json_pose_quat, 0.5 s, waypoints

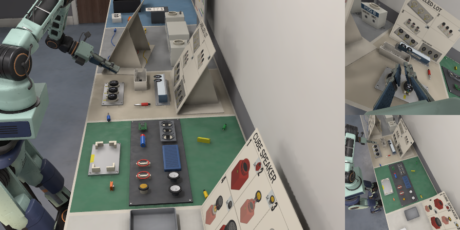R 320 523 90, 85 0 -53, 37 -72 59, 13. Base. Camera 466 -1456 894, 5 88 -47, 100 -6 -2
{"arm": {"position": [0.320, 0.523, 0.090], "rotation": [0.183, 0.810, 0.328, 0.451], "gripper": 0.013}, "base": [0.000, 0.000, 0.000]}

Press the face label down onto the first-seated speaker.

{"arm": {"position": [0.344, 0.515, 0.096], "rotation": [-0.007, 0.921, -0.020, 0.389]}}
